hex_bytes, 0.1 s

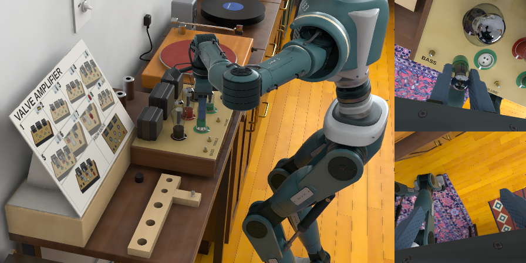R 412 776 2104, 0 100 0, 41 0 91, 110. L 52 922 1493, 0 100 -1, 0 1 100, 24. Base. Camera 1848, 2 55 83, 100 -4 0

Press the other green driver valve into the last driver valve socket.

8008008008008008000008098BC8357E47F78B7FFF800800800
